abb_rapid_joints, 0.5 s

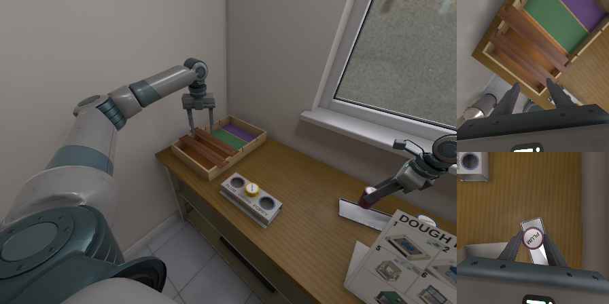R joints 90 32 -96 79 -82 70 -27, 729 -152 142, 8 26 -96, 95 -31 0, 54. L joints 83 63 -71 84 85 -102 58, 617 533 219, 0 0 -100, 63 -77 0, 72. Torso joints 654. Base. Camera 126 50 650, 63 44 -64, 57 -82 0
T_ROB_R: MoveAbsJ [90.3,32.3,-96.2,79.1,-81.8,69.8,-26.8], vmax, fine, tool0;
T_ROB_R: g_MoveTo 54.4;
T_ROB_L: MoveAbsJ [82.5,63.4,-70.5,83.6,85.1,-101.9,58.4], vmax, fine, tool0;
T_ROB_L: g_MoveTo 72.3;
Set_torso [654.1];
Set_base [0.0,0.0,0.0];

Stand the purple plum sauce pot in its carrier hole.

T_ROB_R: MoveAbsJ [91.9,22.5,-97.5,85.7,-85.3,67.6,-9.6], vmax, fine, tool0;
T_ROB_R: g_MoveTo 48.6;
T_ROB_L: MoveAbsJ [82.4,63.5,-70.6,83.7,85.1,-101.7,58.5], vmax, fine, tool0;
Set_torso [655.7];
Set_base [-0.1,0.0,0.0];
